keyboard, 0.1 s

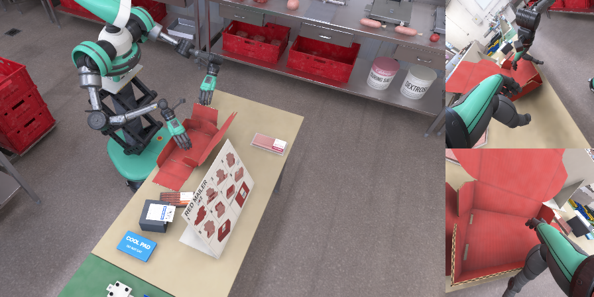R -205 1286 1150, 9 99 5, 56 -1 -83, 96, tips 15 -37 106, 21 129 108, 4 130 108, -13 131 104, -31 125 83. L -87 1170 1343, -3 100 -8, 37 9 93, 55, tips 15 -12 125, 21 -81 125, 4 -83 126, -13 -82 122, -28 -84 109. Base. Camera 2119, 1 77 64, 100 -1 0

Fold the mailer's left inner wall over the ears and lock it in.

R> f1 index 0 1 -1 L> x1
